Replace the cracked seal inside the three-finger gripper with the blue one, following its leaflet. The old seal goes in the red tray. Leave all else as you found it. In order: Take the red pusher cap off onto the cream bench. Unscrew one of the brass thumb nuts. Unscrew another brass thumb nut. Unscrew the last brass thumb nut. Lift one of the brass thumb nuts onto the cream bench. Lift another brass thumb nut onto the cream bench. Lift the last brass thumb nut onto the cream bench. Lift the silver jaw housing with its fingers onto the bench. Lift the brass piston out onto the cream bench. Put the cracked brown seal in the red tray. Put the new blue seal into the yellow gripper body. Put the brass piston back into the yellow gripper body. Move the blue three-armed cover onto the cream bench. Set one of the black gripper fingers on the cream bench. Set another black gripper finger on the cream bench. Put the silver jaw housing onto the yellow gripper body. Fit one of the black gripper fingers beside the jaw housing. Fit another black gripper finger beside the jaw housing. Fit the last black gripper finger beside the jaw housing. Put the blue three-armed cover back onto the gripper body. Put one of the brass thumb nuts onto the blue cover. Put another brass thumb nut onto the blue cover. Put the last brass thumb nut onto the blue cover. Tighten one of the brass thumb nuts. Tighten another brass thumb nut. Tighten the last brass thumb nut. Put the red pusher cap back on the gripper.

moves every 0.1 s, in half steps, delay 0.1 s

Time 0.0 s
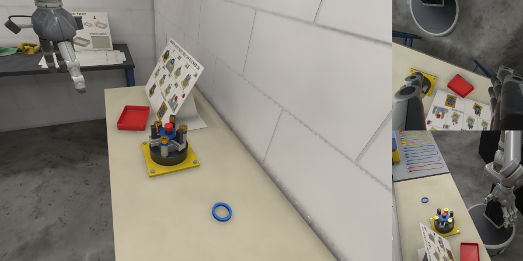C537 R409564402500600500436500577153t500408676i530590678m500590678r470590678e398464309

hold
Ri500503499r500503499
Ri500513494r500513494
Ri500520490r500520490
Ri500528483r500528483
Ri500521485r500521485
Ri500511491r500511491
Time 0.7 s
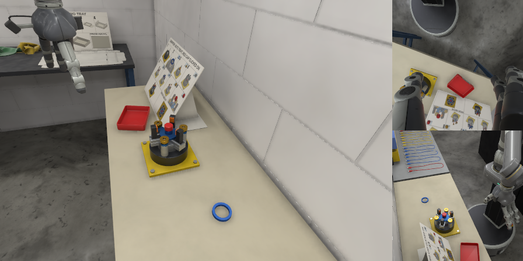C537 R409564402500600500436500577153t500407676i530619662m500590678r470619662e398464309

Ri500505496r500505496
hold
Rt500501500i500507494m500499500r500507494
R514502497m500498501
R533506493t500513505i500501499m500480506r500501499
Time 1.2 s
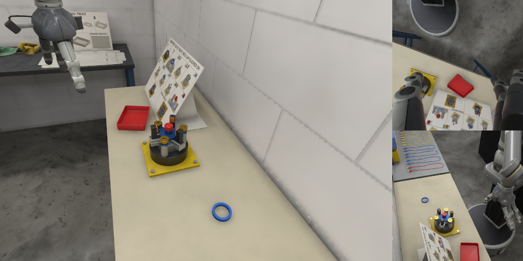C537 R411564402500600500436500577153t500408676i530624658m500589678r470624658e399464309

R554510487t500504500i500501499m500497500r500501499
R570510483t500510499m500493498
R578510481m500498496
R580510482t500507498m500493498
R580510482t500507499m500490499
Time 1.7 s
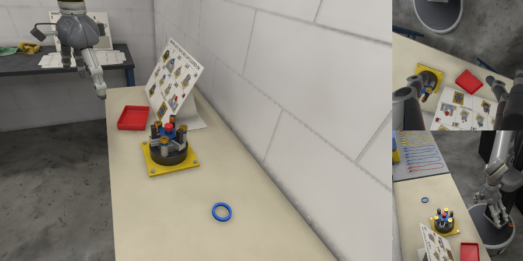C537 R430567397500600500436500577132t500420676i530624657m500576678r470624657e403465308

R580510482t500508500m500489500
R580510482t500508500m500488500
R580510482t500507500m500488500
R580512482t500507500m500488500
R578512481t500507500m500489500
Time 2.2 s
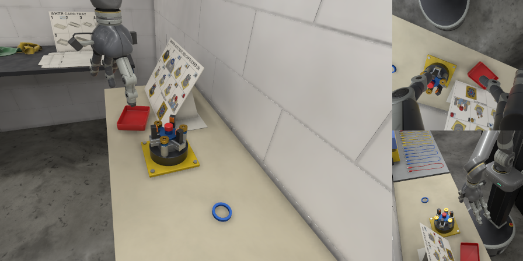C537 R452570392500600500436500577104t500431676i530624657m500558678r470624657e411468309

R580512482t500508500m500495500
R580512482t500509500m500496500
R578514481t500510500
R576514482t500510500
R563516486i500498502m500484499r500498502
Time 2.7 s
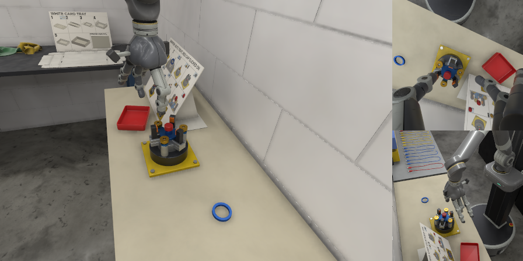C537 R474574387500600500436500577085t500443676i530624657m500551678r470624657e421472311

R547516490t500520498i500495504m500464492r500495504
R525512494t500502499i500500499m500503500r500500499
Rt500498500i500502498r500502498
R500500500
hold
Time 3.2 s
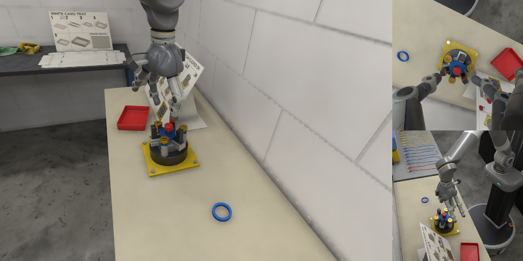C537 R481576386500600500436500577076t500449676i530624657m500548678r470624657e425474312

Rt500501500m500499500
R502502501500506500500t500505500m500495500
R503508502500514500500t500506500m500494500
R505516503500524500500t500512500m500488500
R507522504500532500500t500512500m500488500
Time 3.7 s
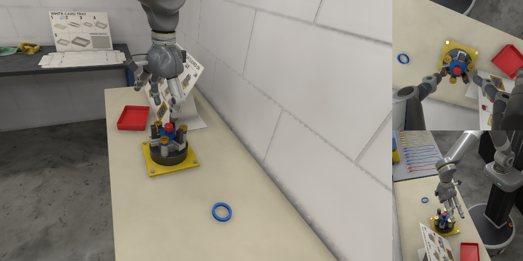C537 R482578386500600500445500584066t500454676i530625657m500543678r470625657e426475313

R508528505500534500500t500512500m500488500
R508534505500534500500m500494500
R507542504500526500500t500506498i500498502m500491498r500498502
R502550501500514500500t500504500i500501500m500496500r500500501
R500546500t500505499i500499501m500493499r500499501
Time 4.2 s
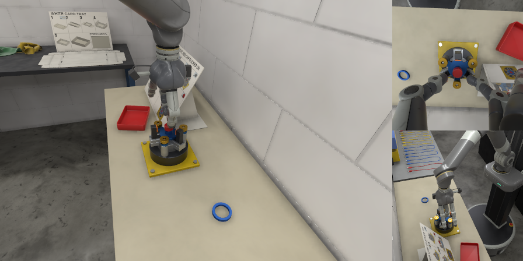C537 R483589388500600500469500595040t500466675i530624657m500529677r470624657e429479317

R500534500t500512497i500496503m500484495r500496503
R500520500t500502500i500499500m500497500r500500499
Rt500508498i500499500m500490497r500500499
Rt500497502i500503497m500509503r500505496
R501500498500502500500t500497502i500507494m500507503r500507494
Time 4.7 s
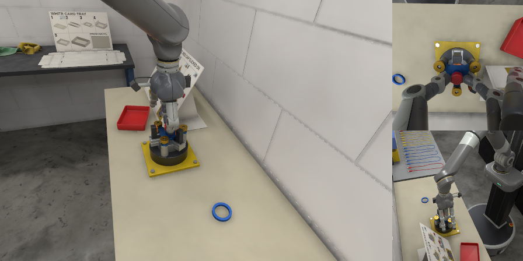C537 R483594388500600500469500595026t500473675i530616664m500522676r470618663e430480318

Rt500503500i500506494m500493499r500505495
Rt500513496i500502498m500478493r500499501
Rt500519493i500496503m500470488r500493506
Rt500502500i500506495m500498500r500504496
Rt500508498i500506495m500488496r500503498
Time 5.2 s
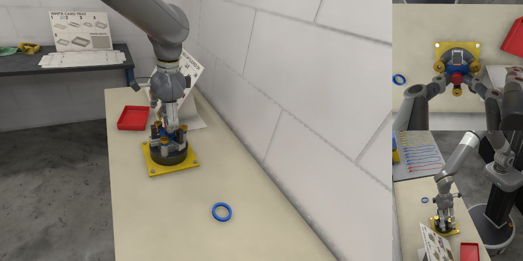C537 R483594388500600500470500595023t500474675i530615665m500520677r470618663e430480318

Rt500515495i500502498m500477491r500499500
Rt500517493i500494505m500474488r500494504
Rt500518494i500492506m500473488r500492506
Ri500492506r500492505
Ri500492505r500492505
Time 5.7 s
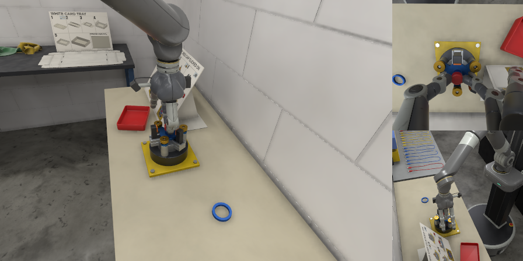C537 R483594388500600500470500595022t500475675i530612667m500520677r470612667e430480318

Ri500493505r500492505
R500492500i500494504m500473488r500492505
R500482500i500495503r500492505
R500468500i500499500r500492504
R498454499i500499500
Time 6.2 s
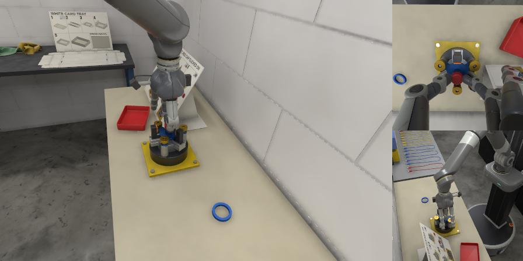C537 R483590388500600500470500595022t500475675i530604673m500520677r470600674e429479317

R485458490500496500500i500498501
R462468481500492500500i500496502r500497501
R440484471502490501500
R422504462502488501500i500497502
R419530460499488502500i500497501
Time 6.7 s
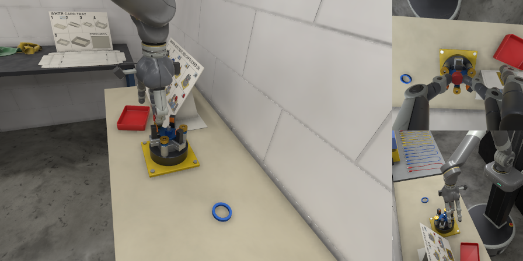C537 R471584381500600501463499593022t500475675i530600674m500520677r470595676e419471310

R425552464499488502500
R438570470502488501500
R451582476502492501500i500497501
R467590481499494502500
R477596488
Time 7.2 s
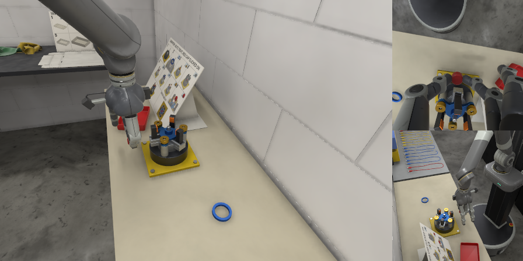C537 R455605374499600501454499589022t500475675i530596676m500520677r470595676e418470310

R487588494
R495572497
R498550499503498499500
R500532500t500516494m500474489
R501516498t500508498m500487496
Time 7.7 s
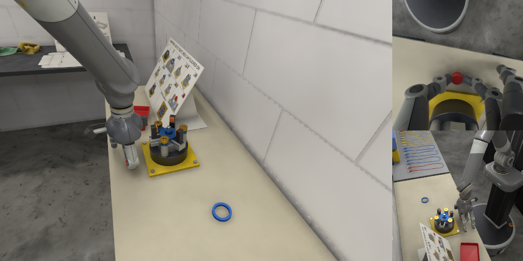C537 R453623373499600501453498588022t500475675i530595676m500520677r470595676e425477317

Rt500499500m500500501
Rt500498500m500501500
Rt500497500m500502499
Rt500495500m500502499
Rt500493501i500510495m500505500r500510495
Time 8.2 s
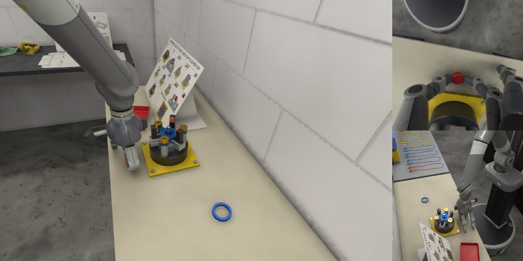C537 R453623373499600502453498588027t500474675i530595676m500524678r470595676e425477317

Rt500492501i500517491m500505500r500519489
Rt500492501i500517490r500520488
Rt500493501i500516489m500502500r500518488
Rt500494501i500513490r500513491
Ri500510492r500508494
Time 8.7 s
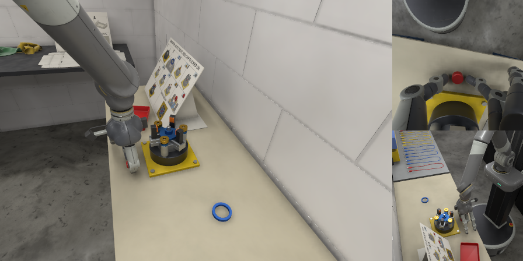C537 R453623373499600502453498588038t500467675i530618662m500529678r470620661e425477317

Rt500495502i500506495r500504497
Rt500496502
hold
Ri500501499r500501499
R501488498t500497501
R501466498t500496501m500503500
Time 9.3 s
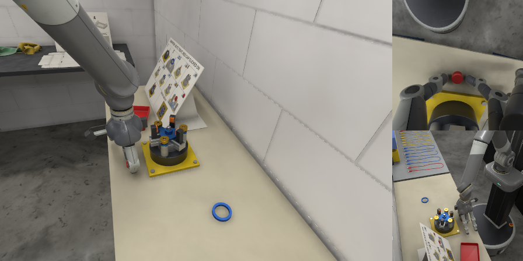C537 R453622373499600501453498588040t500465676i530624657m500529678r470623658e425476317

R504442500t500495500m500508501r500502498
R511426505t500501499m500503500
R520428510t500495499m500509500
R527438513t500493499m500509500
R530448512497498501500r500503497
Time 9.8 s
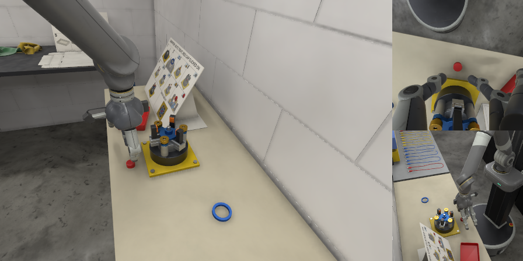C537 R457606374499600502453498588052t500461676i530624657m500537678r470623659e419471310

R532456513t500493500m500506500
R532464513t500493500m500506500
R534466514t500493500m500507500
R534470514500498500500t500493500m500508500
R534472514t500493500
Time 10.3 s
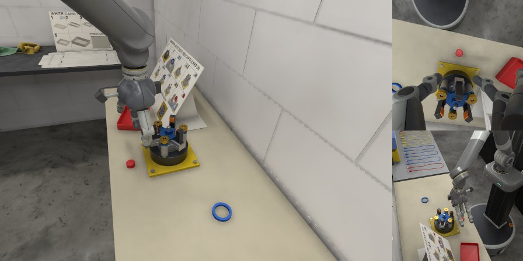C537 R466594378499600501452499588074t500451676i530624657m500547678r470623659e420471309

R534474514498498499500t500493500m500507500
R534478514t500486500m500513500
R533482516t500480500m500520500
R535486515500498500500t500473500m500525500
R532490513t500475500m500525500
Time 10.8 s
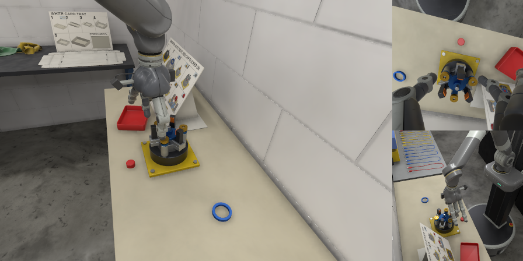C537 R475588382499600500451500587111t500433676i530624657m500567679r470623659e424474312

R527498510
R519516507499500497500t500491499
R508540503t500495499
R501548503t500498500
R500544500
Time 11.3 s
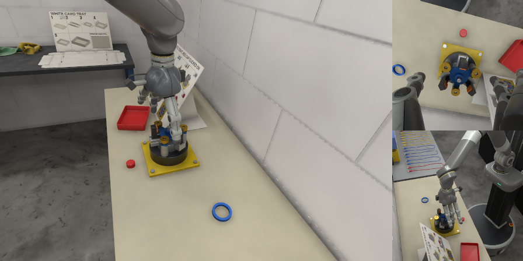C537 R480593384500600499450500587153t500411676i530624657m500588678r470623659e429478315

R500530500
hold
hold
hold
hold
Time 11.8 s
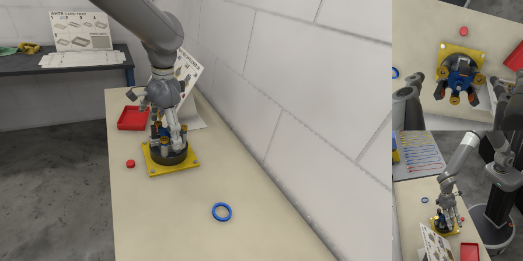C537 R480598384500600500450500587153t500410676i530624657m500588678r470623659e430479316

R528500494
R550500489500498500500
R533502481
R503500476
R481498481m500499500
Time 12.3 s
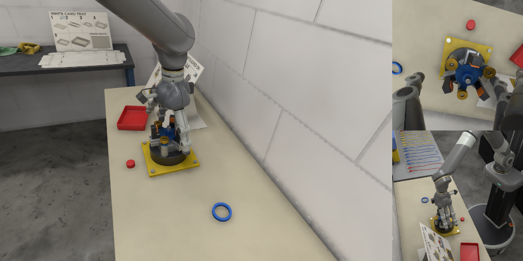C537 R487598382500600500449500586153t500411676i530624657m500590678r470623659e433480315

R473500483500500500500
R473500478m500492503
R475500477m500489504
R475500484m500486505
R475500498m500485505
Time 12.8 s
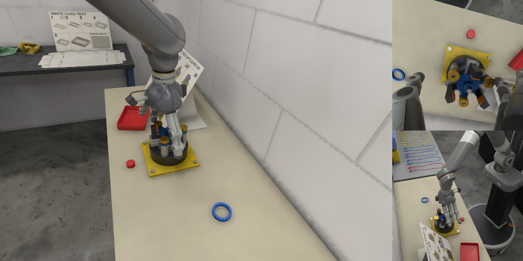C537 R480598377500600500450500587153t500411676i530624657m500594676r470623659e428476311

R493500529
R518500550m500498501
R552502526m500504499
R570502490m500505499
R540500474m500504499
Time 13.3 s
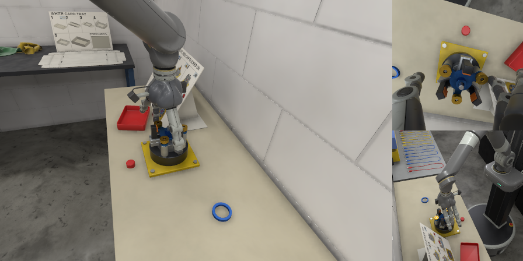C537 R486598383500600499450500586151t500411676i530624657m500585679r470623659e434481315

R496500476m500502499
R471498486
R461500487
R457498475
R450500466
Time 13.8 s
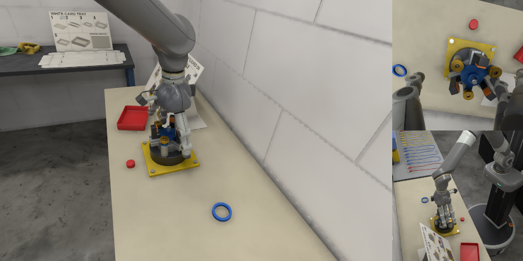C537 R487598379501600500454500589153t500411676i530624657m500594675r470623659e430478313

R458500469m500486505
R474502488m500483507
R494502536m500486505
R513500570m500497501
R550502541m500502500
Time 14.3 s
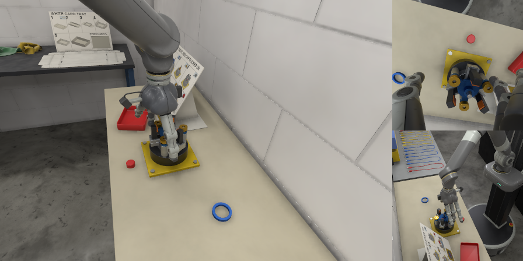C537 R479598380500600500450500587150t500411676i530624657m500583679r470623659e430478315

R569502492m500504499
R541498469
R497498475
R471498486
R461500487
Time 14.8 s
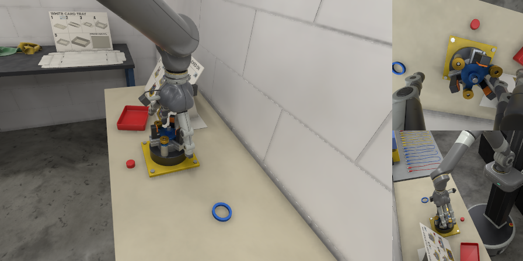C537 R489598380501600500451500587153t500411676i530625657m500587678r470623659e432479314

R457500475
R450502466
R439502469
R438500482m500487505
R486500526m500482507
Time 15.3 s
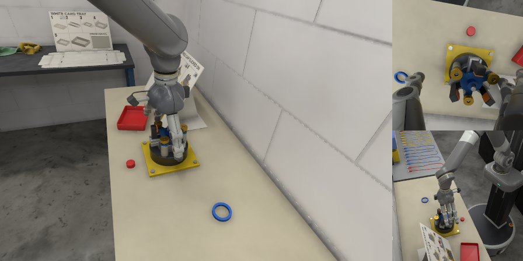C537 R479598375501600500454500589153t500411676i530625657m500596674r470623659e427475311

R519504567m500493503
R550504541m500500501
R566500492m500502500
R541498469m500502499
R498500473
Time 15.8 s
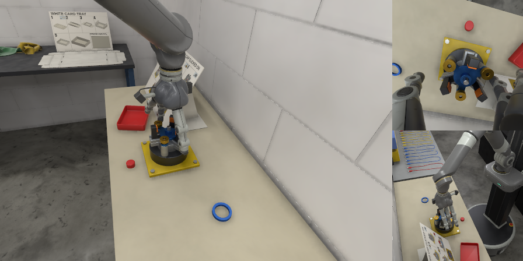C537 R489598381500600500450500587153t500411676i530625657m500587679r470623659e434481315

R471498486
R461500487m500499500
R456500477
R452500467
R454498468m500487505
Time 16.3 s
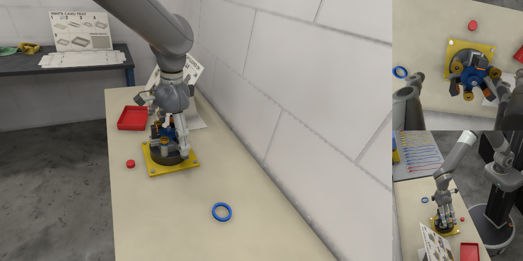C537 R484598378500600500454500589153t500411676i530625657m500601672r470623659e429476312

R471500486m500483507
R493504533m500485506
R515502569m500497501
R550500541m500502500
R569500492m500504499
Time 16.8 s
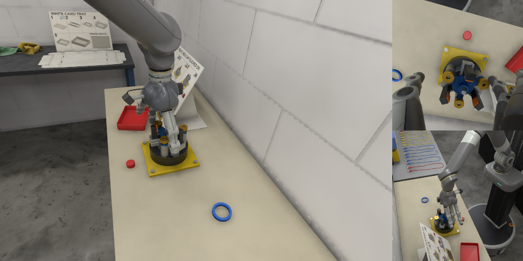C537 R481598384500600500450500586150t500410676i530625657m500584679r470623659e432480316

R541498469
R496500473
R471500486
R461500487
R456500477
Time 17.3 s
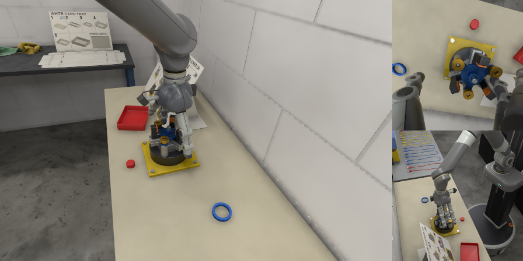C537 R488598379501600500453500588153t500411676i530625657m500588678r470623659e431478313

R450502466m500498500
R458498466m500487505
R474500486m500483506
R494502536m500486505
R514502571m500497501
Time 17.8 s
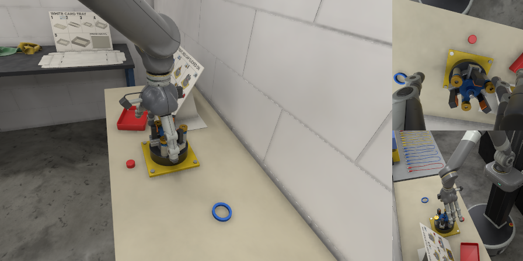C537 R479598376500600500451500587152t500411676i530625657m500586678r470623659e428476312

R551502539m500502500
R570500490m500504499
R541498469
R496500473
R471500486
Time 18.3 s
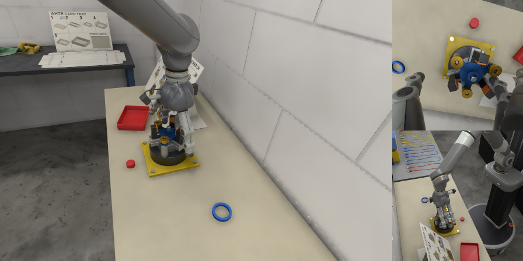C537 R489598380500600500450500586153t500411676i530625657m500587678r470623659e433480314

R460500489
R456500477
R456498465
R467498467m500486506
R474502488m500483507
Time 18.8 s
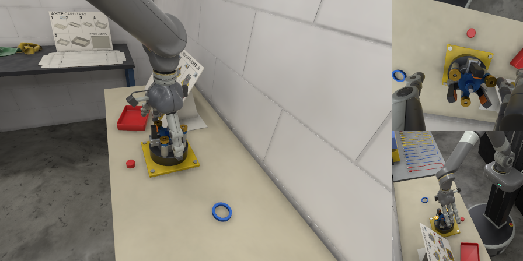C537 R481598376500600500451500587153t500411676i530625657m500598674r470623659e428475310

R492502531m500485505
R508500562m500496501
R512502548m500502499
R506502520m500504499
Rm500504499
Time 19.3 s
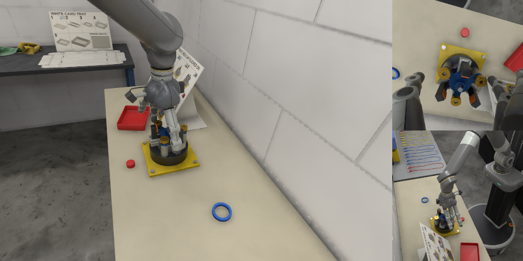C537 R481598384500600499450500586151t500411676i530625657m500584679r470623659e430479316

hold
hold
hold
R538498489
R569500477
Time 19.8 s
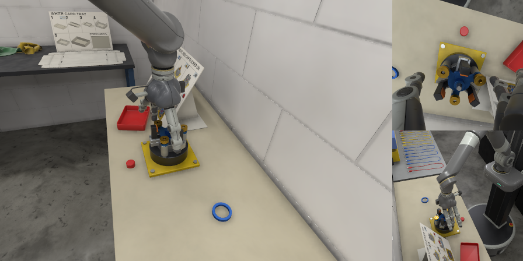C537 R481598384500600500449500586153t500411676i530625657m500587678r470623659e432480316

R543502473
R496500476
R469496485
R461500487
R457500478
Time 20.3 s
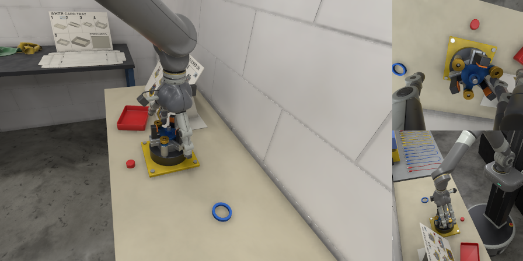C537 R488598380501600500453500588153t500411676i530625657m500590677r470623659e431478313

R459498464m500493502
R468498468m500485506
R476502489m500483507
R492502538m500485506
R514500568m500495502
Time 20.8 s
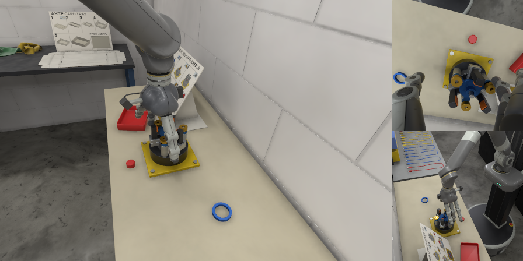C537 R479598376500600500450500587152t500411676i530625657m500586679r470623659e428476312

R551500539m500501500
R569498492m500504499
R542496472m500504498
R498498480
R476500497
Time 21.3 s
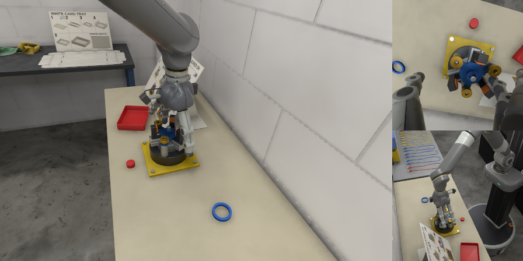C537 R489598380500600500450500586152t500411676i530625657m500586679r470623659e433480314

R471500501m500502499
R469500497m500503499
R469500490
R475500484m500496502
R482500479m500493503
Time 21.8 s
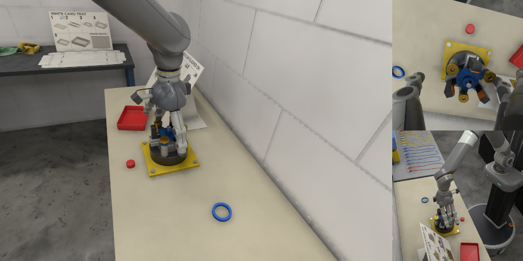C537 R483598380500600500451500587153t500411676i530625657m500594675r470623659e430478313

R489500476m500491504
R494500475m500488505
R501500477m500487505
R507500478m500486505
R513500480m500486505
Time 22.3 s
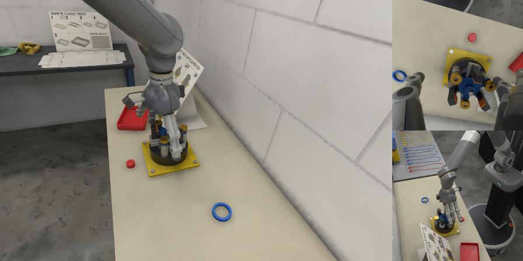C537 R480597375500600500449500586153t500411676i530625657m500593676r470623659e428475310

R518500483m500487505
R523500491m500490503
R521502497m500498501
R521502504m500502499
R518500509m500507498
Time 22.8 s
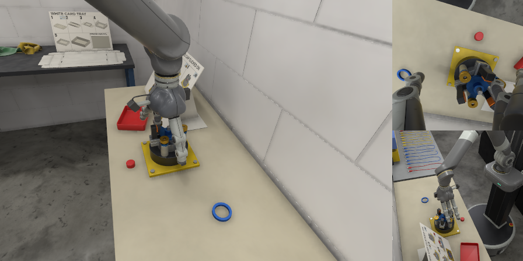C537 R485598372500600500449500586146t500411676i530625657m500580681r470623659e431476309

R516498512m500507497
R512500515
R509500520m500507497
R505500522m500509497
R499500523m500512496
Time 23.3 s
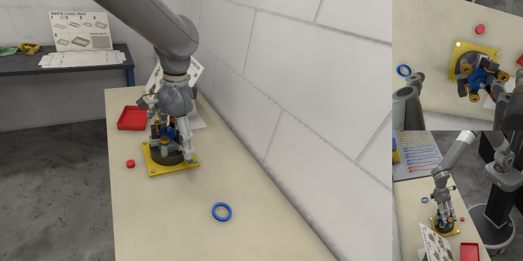C537 R490597375500600500450500586146t500411676i530625657m500579680r470623659e433479312

R492500523m500513496
R485500519m500514495
R481500514m500513495
R476500508m500512495
R473500502m500510496
